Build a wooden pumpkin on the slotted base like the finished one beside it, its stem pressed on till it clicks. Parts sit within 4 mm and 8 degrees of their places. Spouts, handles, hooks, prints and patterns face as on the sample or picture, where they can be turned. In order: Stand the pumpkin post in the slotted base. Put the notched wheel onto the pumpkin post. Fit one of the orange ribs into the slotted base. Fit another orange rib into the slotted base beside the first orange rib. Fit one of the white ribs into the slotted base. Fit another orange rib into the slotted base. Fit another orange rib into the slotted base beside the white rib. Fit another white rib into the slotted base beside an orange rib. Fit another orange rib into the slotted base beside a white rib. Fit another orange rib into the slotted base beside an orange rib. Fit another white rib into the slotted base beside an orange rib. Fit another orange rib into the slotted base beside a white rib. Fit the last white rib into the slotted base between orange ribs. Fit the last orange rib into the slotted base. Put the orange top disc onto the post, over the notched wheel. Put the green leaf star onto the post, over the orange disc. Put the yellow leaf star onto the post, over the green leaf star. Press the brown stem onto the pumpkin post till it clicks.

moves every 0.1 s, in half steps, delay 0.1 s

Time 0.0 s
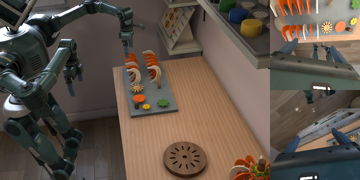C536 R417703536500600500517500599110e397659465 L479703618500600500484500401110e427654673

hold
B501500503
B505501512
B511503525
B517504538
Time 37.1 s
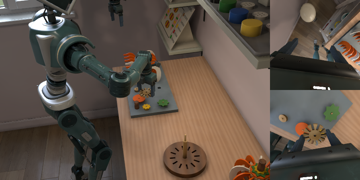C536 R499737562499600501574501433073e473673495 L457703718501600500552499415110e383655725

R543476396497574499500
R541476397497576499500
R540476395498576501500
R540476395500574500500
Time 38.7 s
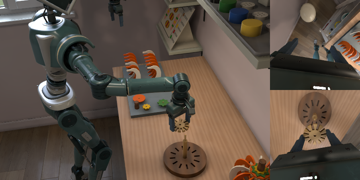C536 R532719480499600500415499447073e458666484 L457703718501600500552500415110e383655725

hold
hold
R507500478
R516502458
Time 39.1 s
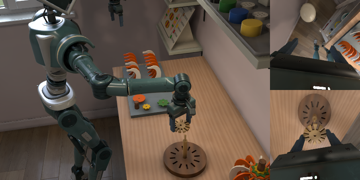C536 R532719480499600500415499447073e458666484 L457703718501600500552500415110e383655725

R519506454
R514508461
R508508476
R503508489
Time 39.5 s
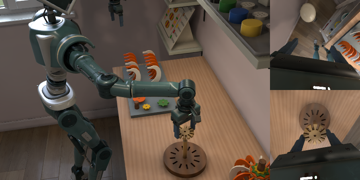C536 R535721471499600500415499447073e463667487 L457703717500600500552500415110e383655725

R503510496
R502516499
R500522500
R500526500
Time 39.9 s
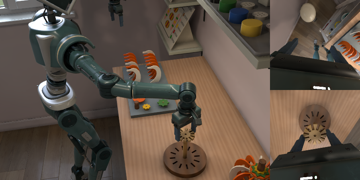C536 R536724470499600500416499447073e464668488 L457703718500600500552500415110e383655725

R500528500
R500528500
R500522500
R500512500
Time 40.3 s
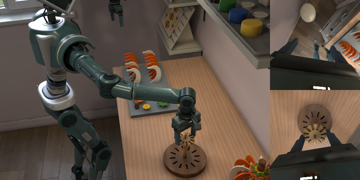C536 R536730470499600500415499447073e464668488 L457703718500600500552500415110e383655725

R500504500
hold
R500502500500500500500
hold
R500502500500500500510
hold
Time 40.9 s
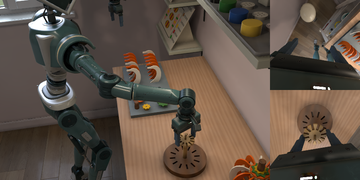C536 R536730470499600500415499447073e464668488 L457703718501600500552500415110e383655725

hold
hold
R500496500
R500480500
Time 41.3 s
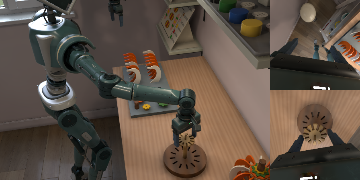C536 R536730470499600500415499447083e464668488 L457703718500600500552500415110e383655725

R499456503500498500500
R497428520500484500500
R494412544500466500460
R491426577500450500460
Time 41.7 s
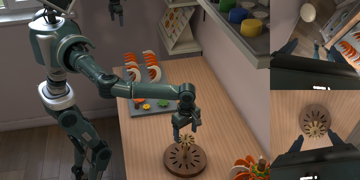C536 R535719473499600500420499440083e462667487 L457703717500600500552500415110e383655725

R488452601500440500460
R486474616500432500460e489500492
R485486618501428502464e496504497
R485494618503426501500e508504503
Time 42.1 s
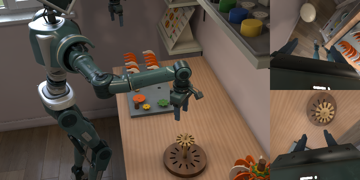C536 R533710491500600499448499415054e459666485 L457703718500600500552500415110e383655725

R484498617503422501500e513504507
R484502617500420500500
R485504614500418500500
R486504611501416502500
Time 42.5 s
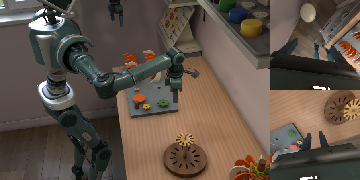C536 R529709518500600499510499400027e463667487 L457703717500600500552500415110e383655725

R485506609501416502500
R485508609503416501500
R485508609502416499500
R487508608500414500500e550510539
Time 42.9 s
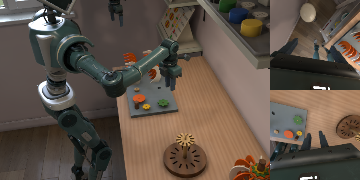C536 R525710541500600500566500425027e472670494 L457703718500600500552500415110e383655725

R486510607500414500500e551508546
R486512607501414502500e551506550
R483512606500414500500e550512557
R486512607500414500500e552512565
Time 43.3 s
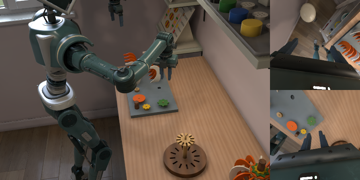C536 R523712561500600500596500471027e480671501 L457703718500600500552500415110e383655725

R486514607500414500500
R486514607502416499500
R484514608503416501500
R483516610501418502500
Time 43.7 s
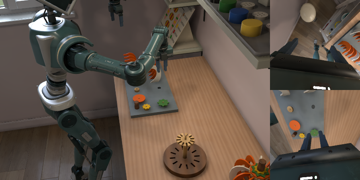C536 R519715583500600500594500533027e490674516 L457703718500600500552500415110e383655725

R484516612500420500500
R484516612499420498500
R484516612500422500500
R483518615500426500500
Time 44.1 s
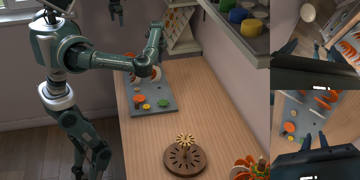C536 R515719610500600499553501585027e499676541 L457703718500600500552500415110e383655725

R484520617502430499500
R482520618502434499500
R484518612502440499500
R487516588500454500500
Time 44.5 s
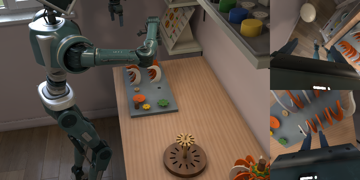C536 R512723634499600499506501600027e499677564 L457703718500600500552500415110e383655725

R492512558500472500500
R497506529502486499500
hold
hold
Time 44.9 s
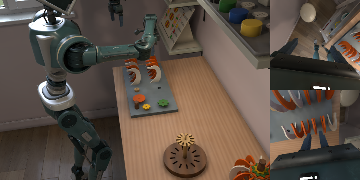C536 R510725645499600499487501599027e497677572 L457703718500600500552500415110e383655725

hold
R500520500500502500500
R500540500500502500495
R499552498
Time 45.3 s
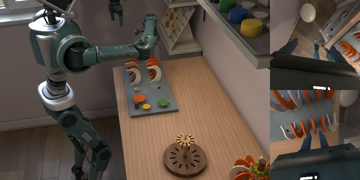C536 R510728645500600500488500599027e497679572 L457703718501600500552500415110e383655725

R499550498
R501538497
R502520499500500500478
R500508500
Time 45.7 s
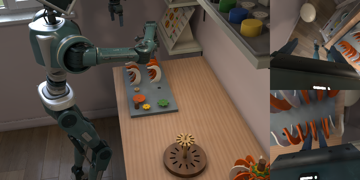C536 R510736645500600500488500599022e496682572 L457703718500600500552500415110e383655725

hold
hold
R500496500
R500478500
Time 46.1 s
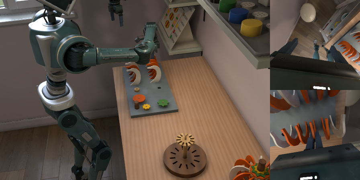C536 R510737645500600500488500599005e496683572 L457703718501600500552500415110e383655725

R500452500
R500418500
R500388500500502500500
R499374494500508500500
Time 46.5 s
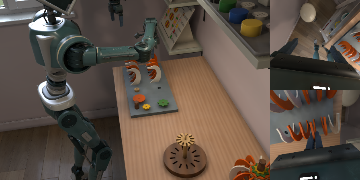C536 R510728645500600500488500599005e497678572 L457703718500600500552500415110e383655725

R499376480500516500500e503430489
R501398445500526500500e508428451
R503424410500534500500e510438416
R503454385498540501500e507466393
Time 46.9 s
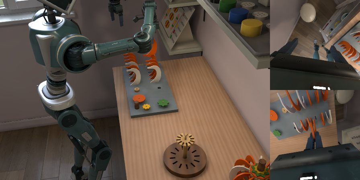C536 R510703640500600500499500600005e498664568 L457703718501600500552499415110e383655725

R502472375499542503500e499474381
R503490372501546502500e489480375
R503500372500548500500
R502506370498550501500
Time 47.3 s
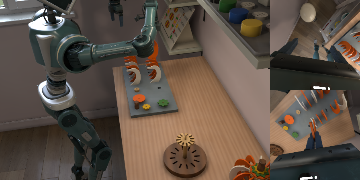C536 R511696615500600500529500596005e498658543 L457703718500600500552499415110e383655725

R503510372499552503500
R504514374501554502500
R502518375500556500500
R502520375498556501500
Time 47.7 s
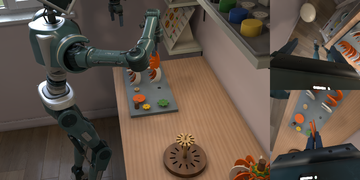C536 R512698584500600501567500575005e488662513 L457703718500600500552499415110e383655725

R502520375498556501500
R503522376498558501500
R503524376500558500500
R503526376500558500500
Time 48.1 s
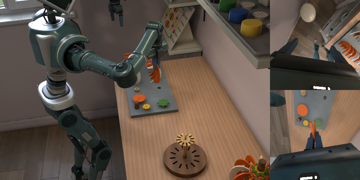C536 R512703558500600500591500540005e473666494 L457703718501600500552499415110e383655725

R501526377498558501500
R501528377498556501500
R501530377499556498500
R503530376499556498500e427510468
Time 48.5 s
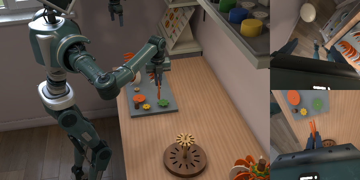C536 R513708532499600500600501500005e456669483 L457703718501600500552499415110e383655725

R503530376498554501500e438510476
R503532376498554501500e446508483
R501534377500552500500e452508487
R501534377500550500500
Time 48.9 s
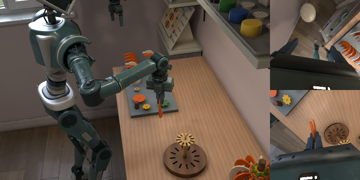C536 R513714510499600500594501465005e446670480 L457703718500600500552499415110e383655725

R501534377497548499500
R501536377497546499500
R501536377498542501500
R502536379500540500500e505502502
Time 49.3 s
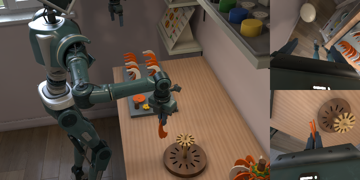C536 R514722480499600500572501431005e440670478 L457703718501600500552499415110e383654725

R503534385499536498500e515506503
R503528410497526499500e516504505
R502518440497514499500e518500504
R503508471497506499500e513502502
